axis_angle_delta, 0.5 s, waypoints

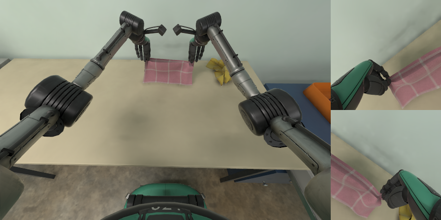R 724 -132 896, -1 0 -100, 100 -5 -1, 0, tips 13 40 122, 22 48 125, 3 48 126, -13 47 121, -27 49 109. L 735 96 896, 0 1 -100, -100 4 0, 0, tips 21 -48 121, 22 -60 126, 5 -35 119, -13 -47 122, -28 -49 109. Base. Head 0 45. Camera 148 0 1254, 58 0 -81, 0 -100 0

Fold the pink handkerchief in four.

right position: -3.3 0.1 4.0; rotation: -0.02 -0.12 0.99 1.9; thumb: 0.8 3.6 -2.2; index: -0.4 -2.4 -1.4; middle: 0.2 -1.4 -0.8; ring: 0.0 0.0 0.0; little: 0.0 0.0 0.0
left position: -4.0 0.0 4.0; rotation: -0.05 0.18 0.98 1.7; thumb: 0.1 -3.0 -2.0; index: -0.2 2.6 -1.2; middle: 0.0 0.0 0.0; ring: 0.0 0.0 0.0; little: 0.0 0.0 0.0
base: 0.0 0.0 0.0
